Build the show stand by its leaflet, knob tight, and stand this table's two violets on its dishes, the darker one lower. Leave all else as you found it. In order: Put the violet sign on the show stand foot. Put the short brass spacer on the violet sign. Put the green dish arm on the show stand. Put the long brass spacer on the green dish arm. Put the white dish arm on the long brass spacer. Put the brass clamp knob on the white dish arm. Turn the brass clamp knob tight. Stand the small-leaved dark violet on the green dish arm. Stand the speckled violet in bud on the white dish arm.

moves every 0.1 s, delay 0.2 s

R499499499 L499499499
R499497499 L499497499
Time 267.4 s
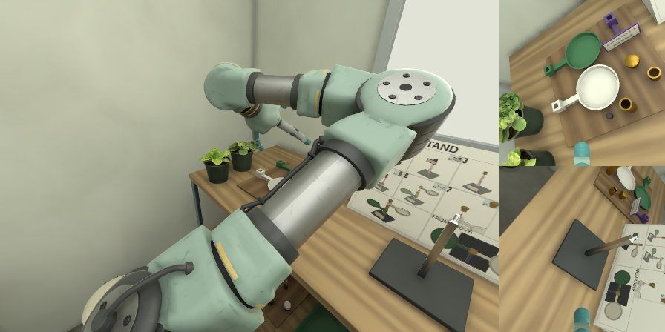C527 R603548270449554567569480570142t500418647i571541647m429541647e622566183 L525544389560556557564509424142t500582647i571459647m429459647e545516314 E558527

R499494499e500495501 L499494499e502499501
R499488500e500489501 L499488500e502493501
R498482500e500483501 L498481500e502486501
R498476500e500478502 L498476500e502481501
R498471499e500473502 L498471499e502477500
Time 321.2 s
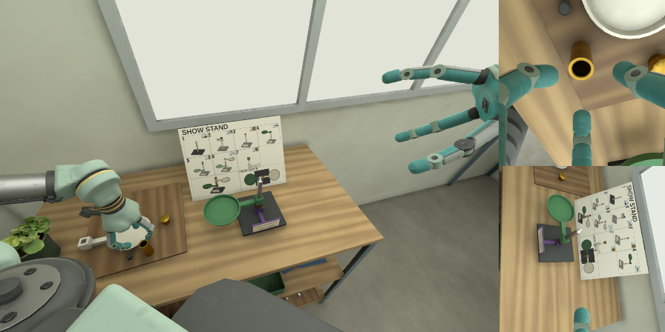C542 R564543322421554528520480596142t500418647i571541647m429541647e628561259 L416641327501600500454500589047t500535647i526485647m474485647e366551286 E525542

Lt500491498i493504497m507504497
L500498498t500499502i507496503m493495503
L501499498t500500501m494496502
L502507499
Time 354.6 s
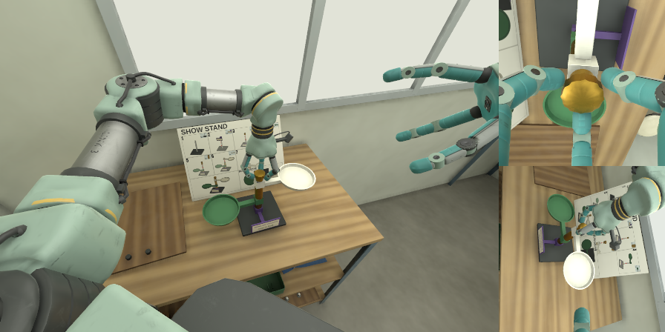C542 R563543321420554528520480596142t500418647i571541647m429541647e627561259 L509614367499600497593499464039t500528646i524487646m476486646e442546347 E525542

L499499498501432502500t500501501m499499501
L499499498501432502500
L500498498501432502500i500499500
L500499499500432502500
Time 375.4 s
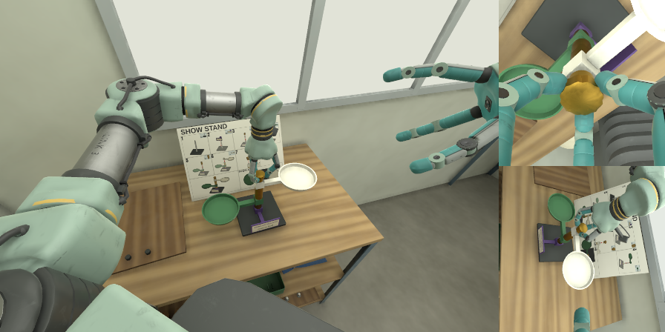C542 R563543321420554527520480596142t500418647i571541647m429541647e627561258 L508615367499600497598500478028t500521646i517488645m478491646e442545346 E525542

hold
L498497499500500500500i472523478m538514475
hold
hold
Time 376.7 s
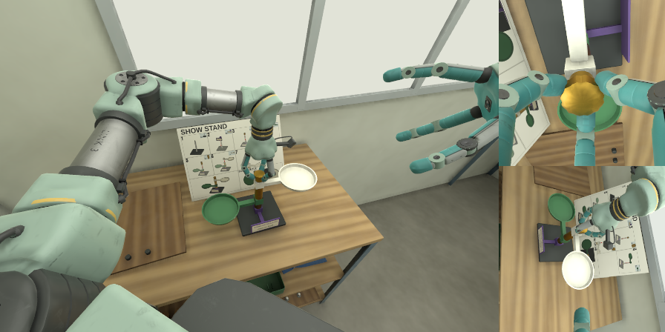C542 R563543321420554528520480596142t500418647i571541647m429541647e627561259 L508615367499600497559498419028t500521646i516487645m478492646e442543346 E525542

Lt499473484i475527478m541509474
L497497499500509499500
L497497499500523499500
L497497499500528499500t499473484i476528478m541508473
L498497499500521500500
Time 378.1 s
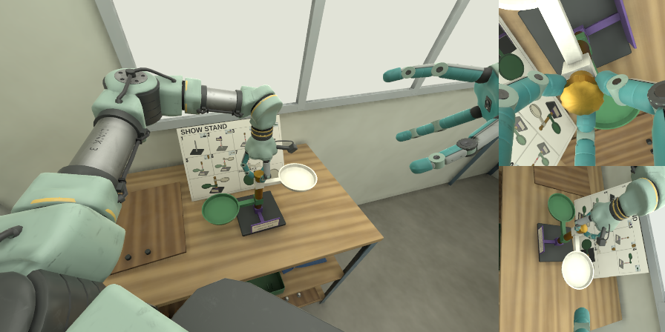C542 R563543321420554528520480596142t500418647i571541647m429541647e627561259 L508615367499600497535498406030t500523646i517486645m477493646e442542346 E525542

L499476499t500503500i503499500m497497500
L499476499t500512500i512495500m490493500
L500483499t500520500i519492501m484488500
Lt500525500i524489501m480485501
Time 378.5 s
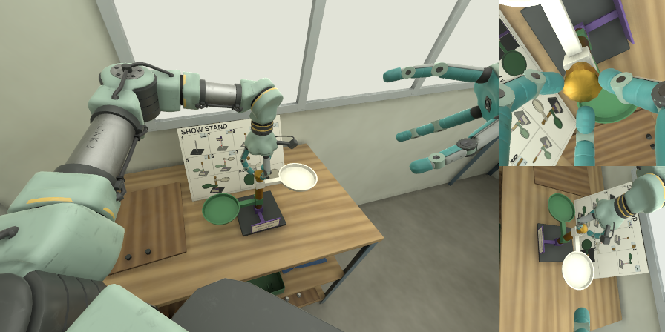C542 R563543321420554528520480596142t500418647i571541647m429541647e627561259 L508608367499600497534498406042t500529646i523484646m473488646e442538346 E525542

Lt500526500i525487500m477484500
Lt500523500i525487500m477485500
Lt500527500i524487500m476486500
Lt500518501i518490500m482489500
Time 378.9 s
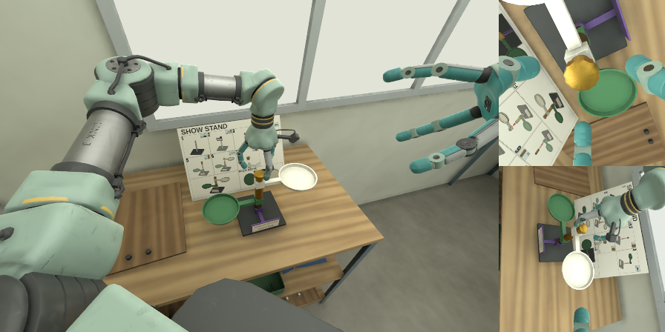C542 R563543321420554528520480596142t500418647i571541647m429541647e627561259 L508606367499600497534498406098t500558647i549471647m450472647e442537345 E525542

L499498498i510494499 B500500502
Lt500506499 B500501510
Lt500503499 B499503522
Lt500501499m501500500 B498505535
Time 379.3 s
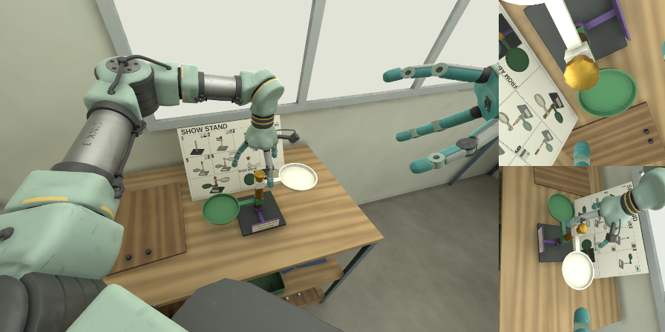C542 R563543321420554528520480596142t500418647i571541647m429541647e626561259 L508606367499600497534498406142t500581647i570459647m428459647e442537346 E525542

B497506546
B497507556
B497508564
B496509571
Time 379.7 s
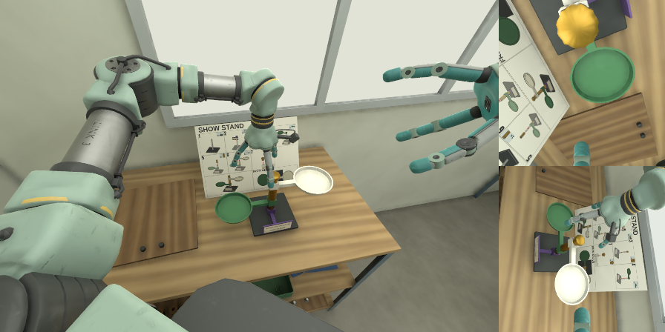C542 R563543321420554528520480596142t500418647i571541647m429541647e625561262 L508606367499600497534498406142t500582646i571459646m429459647e438536344 E525542

B496510575
B496510577
B496510577
B495509575
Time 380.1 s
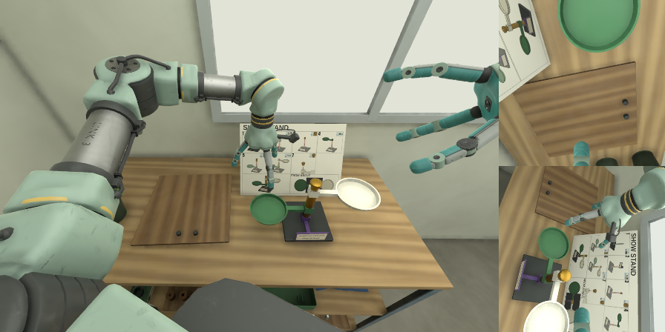C542 R563543321420554527520480596142t500418647i571541647m429541647e627561259 L508606367499600497534498406142t500582646i571459646m429459647e442536345 E525542

B496509571
B496508565
B497507557
B498506547
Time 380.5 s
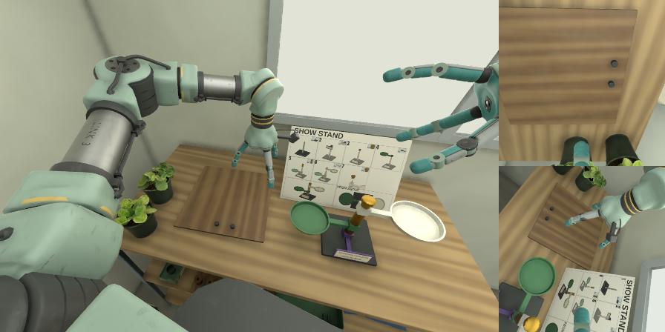C542 R563543321421554527520480596142t500418647i571541647m429541647e626561261 L508606367499600497534498406142t500582646i571459646m429459647e439536344 E525542

B498505535
B499503523
B500501511
hold
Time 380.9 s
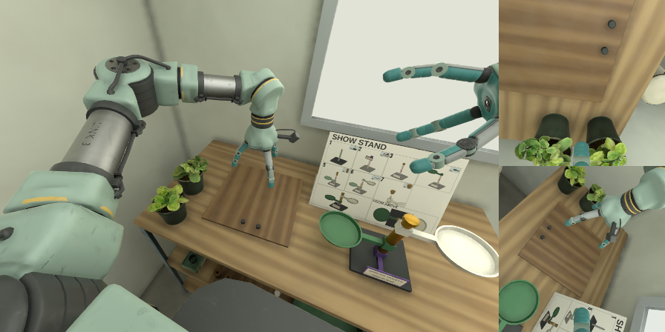C542 R563543321421554527520480596142t500418647i571541647m429541647e627561259 L508606367500600497534497406142t500582646i571459646m429459647e442537345 E525542

hold
hold
hold
hold
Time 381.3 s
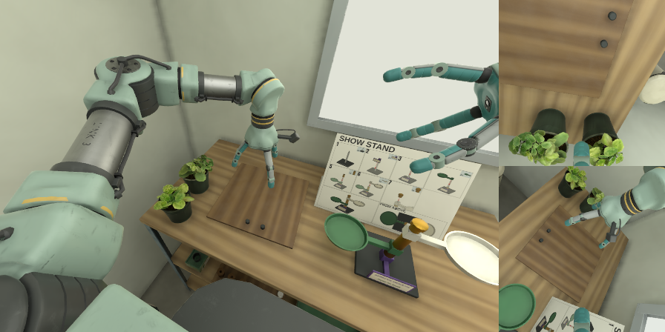C542 R563543321420554528520480596142t500418647i571541647m429541647e627561259 L508606367499600497534498406142t500582646i571459646m429459647e442536345 E525542

L490498503504493499500
L480498507509486497500
L466497513515475494500
L454497518519466492500
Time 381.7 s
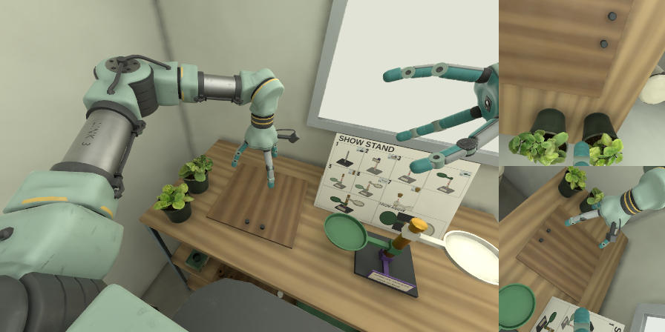C542 R563543321420554528520480596142t500418647i571541647m429541647e627561259 L507606368500600499538500407142t500582646i571459646m429459647e439536345 E525542

L446497522520459489500
L442498525520456486500
L440498526518456484500
L439498527517455482500
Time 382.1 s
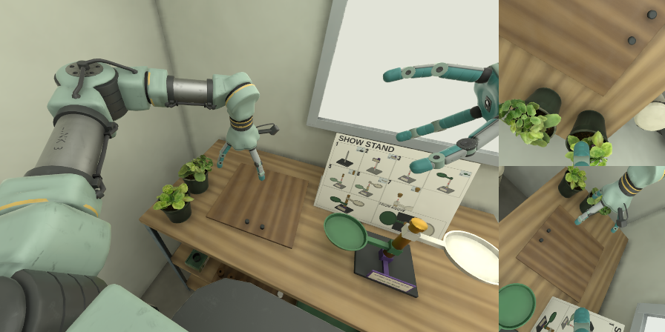C542 R563543321420554528520480596142t500418647i571541647m429541647e627561259 L492605375505597522572512431142t500582646i571459646m429459647e419539340 E525542

L439497528514455481500
L438497529512454481500
L437497530510454481500
L436498531508454481500
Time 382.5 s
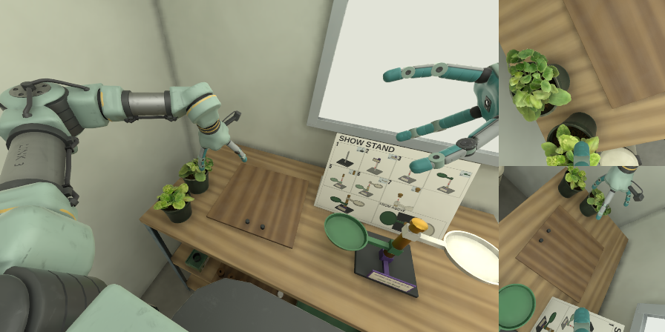C542 R563543321420554528520480596142t500418647i571541647m429541647e627561259 L471605386508590544598502480142t500582646i571459646m429459647e400547331 E525542

L439503530507457482500
L446510526505461484500
L464519517504474490500
L482523508502486495500
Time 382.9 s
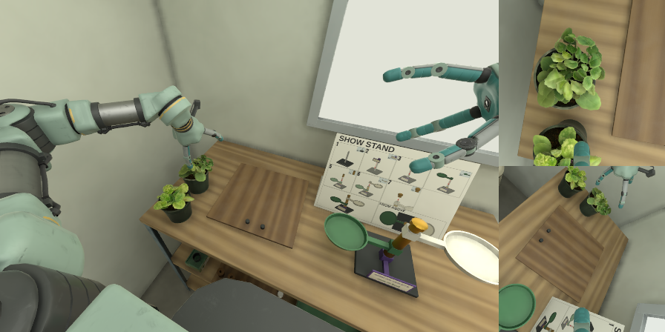C542 R563543321421554528520480596142t500418647i571541647m429541647e627561259 L447606398500584554590477536142t500582646i571459646m429459647e391552324 E525542

L495518501
L500509499
hold
hold
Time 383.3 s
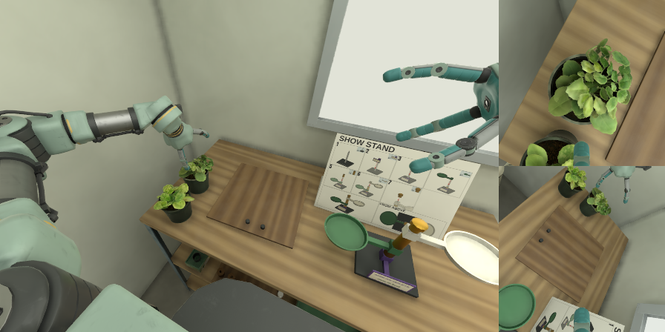C542 R563543321421554527520480596142t500418647i571541647m429541647e627561259 L442612401497583556584472547142t500582646i571459646m429459647e390555323 E525542

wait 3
L501498498
hold
hold
L501500499497505503500
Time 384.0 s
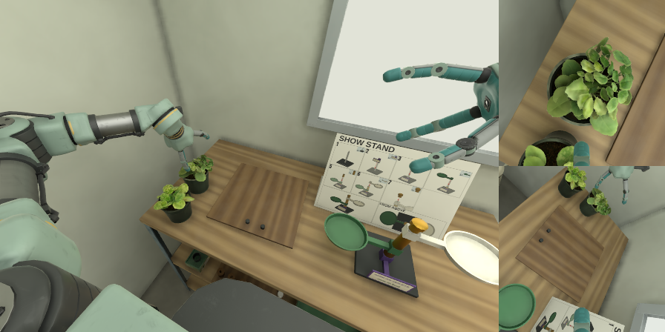C542 R563543321421554527520480596142t500418647i571541647m429541647e627561259 L443613401497583556584472547142t500582646i571459646m429459647e390555323 E525542

L501503499492512506500
L502507501486521511500
L502510502481529513500
L502513503478535514500
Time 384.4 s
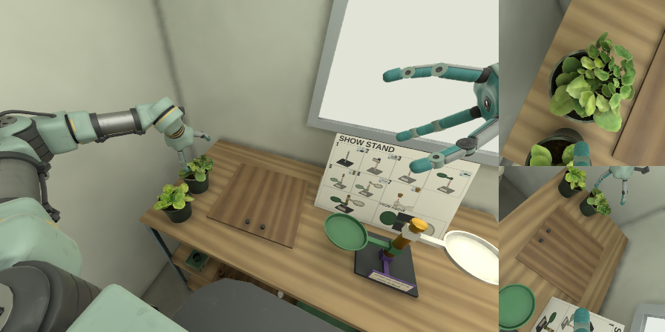C542 R563543321421554528520480596142t500418647i571541647m429541647e627561259 L443614401497587549591481538142t500582646i571459646m429459647e392554325 E525542

L501515502476538513500e531492523
L501514502476540510500e535491524
L501515502477541507500e539496526
L502519503479538504500
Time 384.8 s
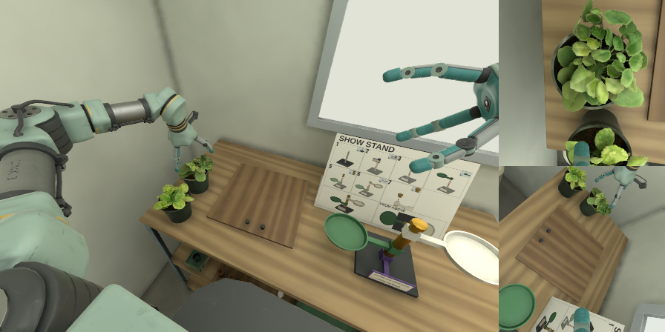C542 R563543321421554528520480596142t500418647i571541647m429541647e627561259 L443620401499597524600502498142t500582646i571459646m429459647e401551332 E525542

L502525502482533502500
L501532500488522501500
L500537499
L500536498498504500500
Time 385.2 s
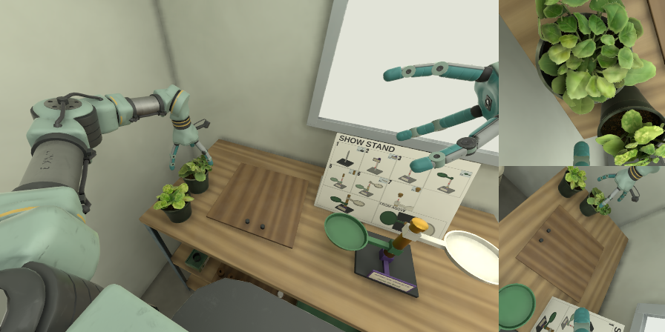C542 R563542321421554527520480596142t500418647i571541647m429541647e627561259 L443630402500600501591500458142t500582646i571459646m429459647e412553339 E525542

L500533498
L501526498
L500521498
L501512498
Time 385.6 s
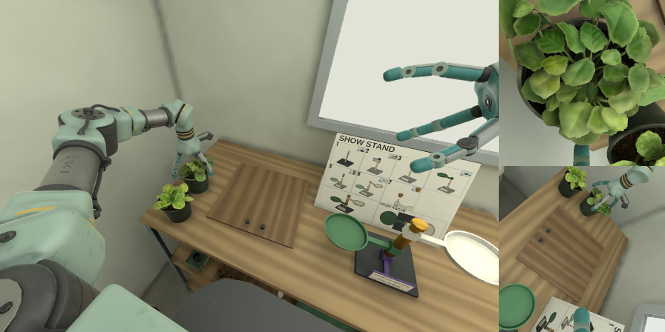C542 R563542321421554528520480596142t500418647i571541647m429541647e627561259 L443641402500600499590500456142t500582646i571459646m429459647e416560340 E525542

hold
hold
Lm500501500
hold
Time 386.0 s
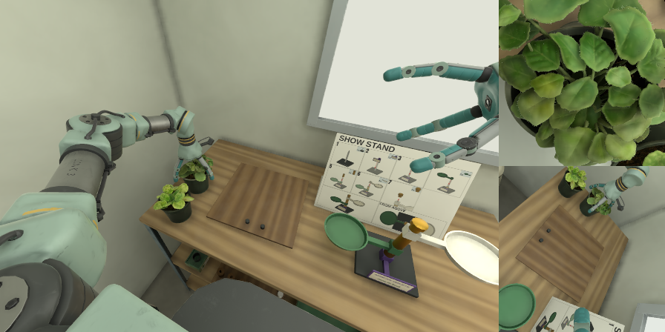C542 R563542321421554528520480596142t500418647i571541647m429541647e627561259 L444645402500600500590500456142t500580647i569460647m428459647e417562340 E525542

hold
Lt500494500i495503500
hold
Lt500495500i496503500
Lt500497500i496502500
Lt500497500i496502500
Li496502500
Lt500498500i496502500
Lt500498500i496502500
Li496502500
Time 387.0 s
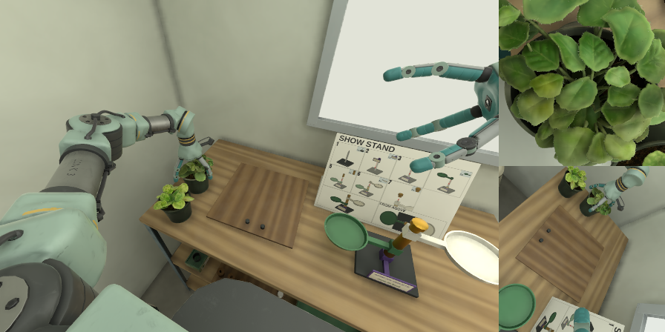C542 R563542321421554527520480596142t500418647i571541647m429541647e627561259 L444644402500600500590500456131t500571647i558466647m428459647e416562340 E525542

Lt500498500i496502500
Li496503500
Lt500498500i496503500
Lt500502500i496503500
Lt500504500i496502500
Lt500499501m505503502
Lt500490502i488507501m514508505
L500498498t500482501i478513499m525514506
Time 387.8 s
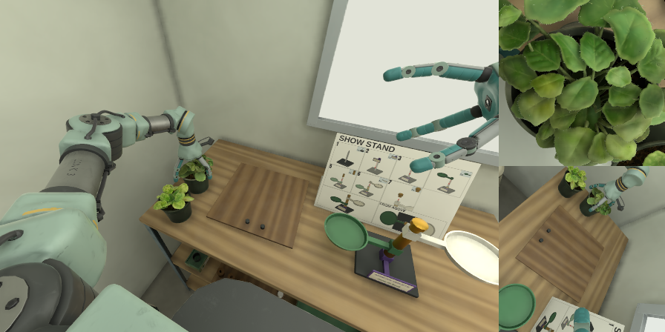C542 R563542321421554527520480596142t500418647i571541647m429541647e627561259 L443645402500600500590500456128t500571647i553469647m429459647e417562340 E525542

Lt500480500i472516497m530517505
Lt500483500m525514504
Li473514497m521513504
Lt500483501m518513504
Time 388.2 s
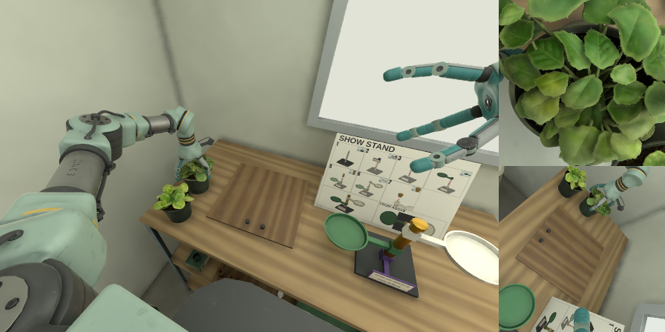C542 R563542321421554527520480596142t500418647i571541647m429541647e627561259 L443645402500600500590500456113t500564648i551472647m440464649e416562340 E525542

hold
Li474515497m518514504
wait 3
Lm518515504
L500498497
hold
Lt501483501i475516497m518515504
hold
hold
Lt500491501i487508500m509508503
L500497498t500499500i500499500m500500501
Lt500501500i501499500m499499500
L500495498t500502500i502499500m499500501
L501488498t500503500i502499500m500501501
L501479498t500508500i510494500m499500500
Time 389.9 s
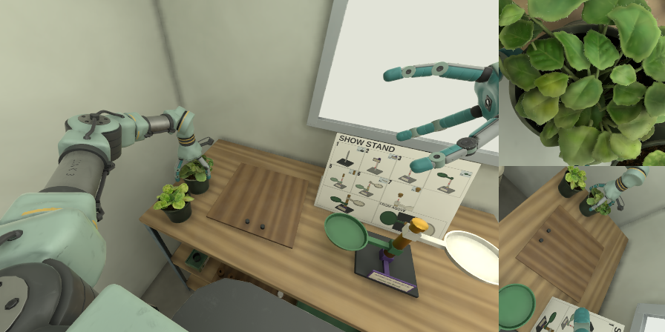C542 R563542321421554527520480596142t500418647i571541647m429541647e627561259 L443644402500600500590500456119t500567647i553471647m436462649e416562340 E525542

L501469498t500515499i518489499m497499499
L500463498t500512499i515490499m495498498
L500460498t500506499m496498498
L501459498502497500500m497498499
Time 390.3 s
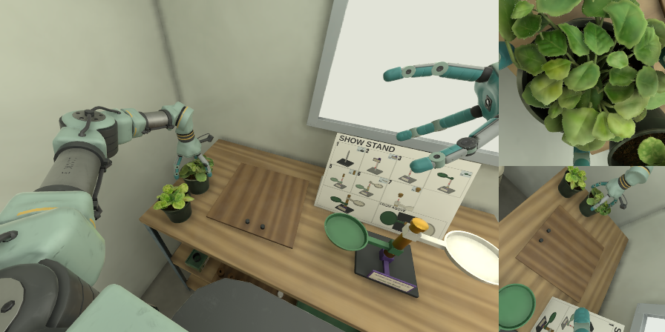C542 R563542321421554527520480596142t500418647i571541647m429541647e627561259 L443638402500600500590500456140t500580647i567463647m433461649e414557339 E525542

L500464497508487500500t500499500m498499499
L499470496514475499500
L499476494519466497500
L500479494522462495500
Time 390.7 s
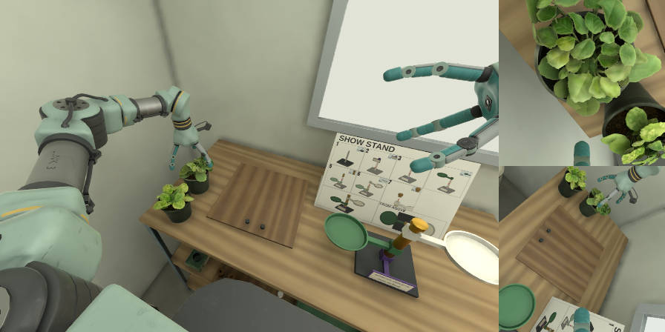C542 R563542321420554527520480596142t500418647i571541647m429541647e627561259 L443624402500600508595502468142t500582646i571459646m429459647e408551336 E525542

L500481494523461492500
L500482494524461489500
L501483495523463487500
L501484495522466486500
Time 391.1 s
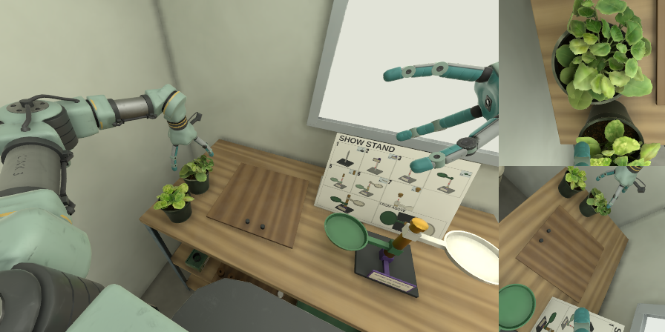C542 R563542321421554527520480596142t500418647i571541647m429541647e627561259 L443617401498594534599497513142t500582646i571459646m429459647e397551329 E525542

L501487496518473487500
L500490496514480489500
L500494497508488493500
hold
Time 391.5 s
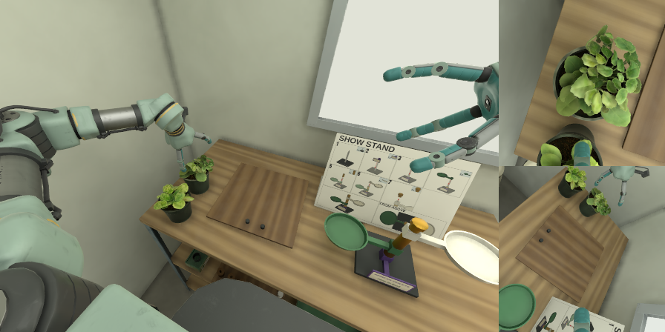C542 R563542321421554527520480596142t500418647i571541647m429541647e627561259 L443613401497585553587476543142t500582646i571459646m429459647e391554324 E525542

hold
hold
hold
L501503499493499499500
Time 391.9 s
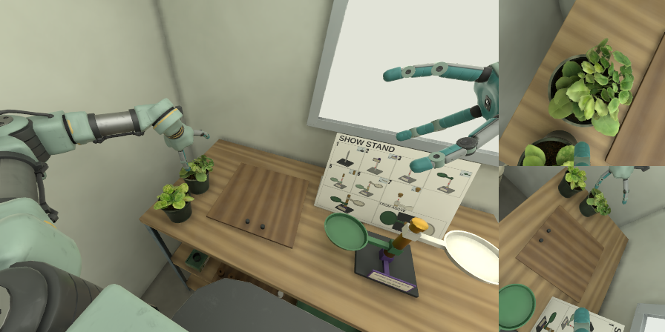C542 R563542321421554527520480596142t500418647i571541647m429541647e627561259 L443612401497583556584472547142t500582646i571459646m429459647e390554323 E525542

L501509500485496497500
L502517502474493495500
L504524503465491494500
L505531504463490495500
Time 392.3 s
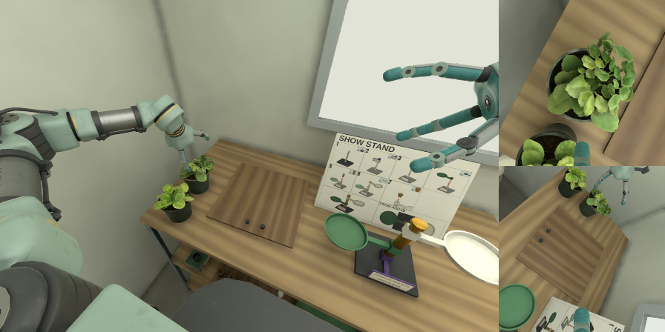C542 R563542321421554528520480596142t500418647i571541647m429541647e627561259 L443617401497593538580480556142t500582646i571459646m429459647e394554327 E525542

L506535503466490496500
L504538501477493497500
L502539499
L500537497
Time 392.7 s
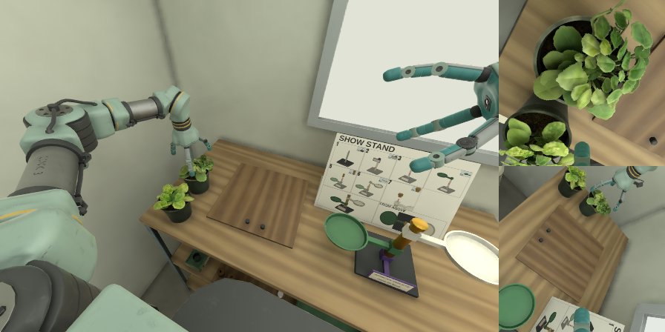C542 R563543321421554527520480596142t500418647i571541647m429541647e627561258 L444630401500600501573499568142t500582646i571459646m429459647e410556337 E525542

L499533497500500500500
L500527498
L500522499
L499517498t500496502
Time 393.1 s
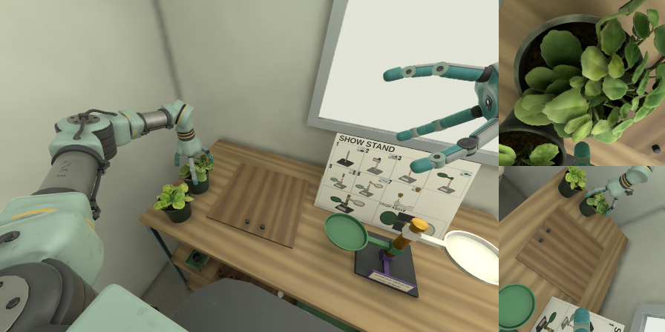C542 R563542321421554528520480596142t500418647i571541647m429541647e627561259 L445640401501600501573499568142t500585645i571459646m429459647e414562339 E525542

L498513497t500491504
Lt500489505
Lt500492504
Lt500494503
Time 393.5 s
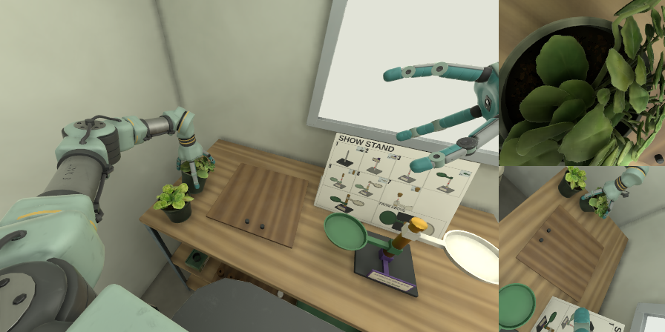C542 R563543321420554527520480596142t500418647i571541647m429541647e627561259 L444645401501600501573499568142t500583646i571459646m429459647e414565339 E525542

Lt500495502
Lt500499500i495503500m504502500
Lt500501499
Li495502500m504502500
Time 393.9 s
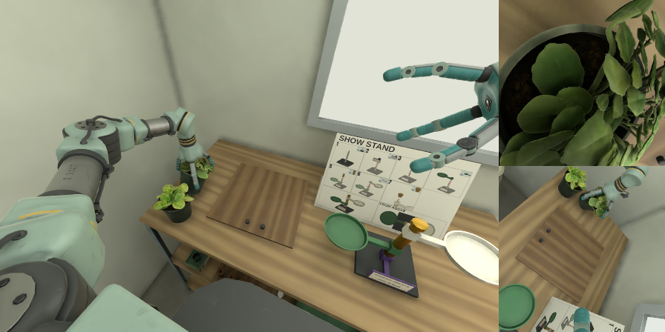C542 R563542321421554528520480596142t500418647i571541647m429541647e627561259 L444645401501600501573499568142t500581647i570460647m430460647e414565339 E525542

Li496502500m504502500
Li495502500m499500500
L500497499t500497501i497502501m503501501
Lt500488503i487508503m514508503
